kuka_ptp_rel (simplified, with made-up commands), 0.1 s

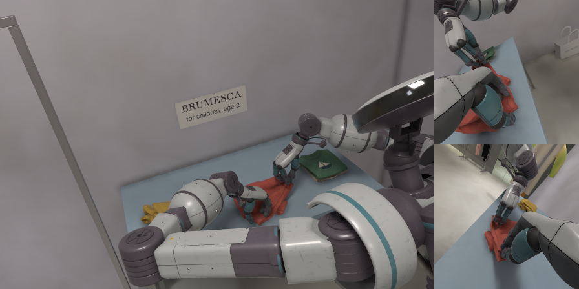R joints 83 39 -55 108 83 -74 -27, 658 -32 103, 0 0 -100, 11 99 0, 0, tips 21 47 154, 30 62 155, 6 61 154. L joints 106 59 -95 114 99 -45 -36, 608 146 37, 0 -1 -100, -15 99 -1, 46, tips 22 -25 153, 30 -91 155, 6 -92 154. Torso joints 421. Base. Camera -309 608 1030, 80 -29 -53, -42 -90 -13

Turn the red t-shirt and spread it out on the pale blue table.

L: PTP_REL {A1 -0.28, A2 -0.07, A3 -0.02, A4 -0.26, A5 -0.02, A6 0.16, A7 -0.29}
L: GRIP(46.4)
